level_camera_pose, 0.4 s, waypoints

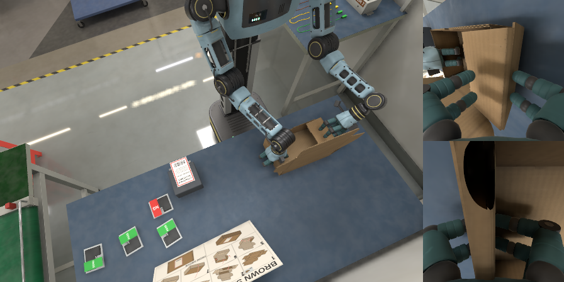R 209 1010 337, 0 100 0, 93 0 36, 3, tips 19 -13 108, 19 6 108, -19 6 108, -19 -13 108. L 429 937 423, -62 74 -25, 69 67 26, 48, tips 19 32 116, 19 -32 116, -19 -32 116, -19 33 116. Base. Camera 1811, -6 92 40, 100 7 0
R552753334500600500593500536003t500500500i500500500m500500500r500500500 L607734356438574475569567526048t500500500i500500500m500500500r500500500 B500500500

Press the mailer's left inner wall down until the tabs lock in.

R552754334500600500593500536000t500508494i500489491m500489491r500512490 L606734355440577476572564526048r500499500
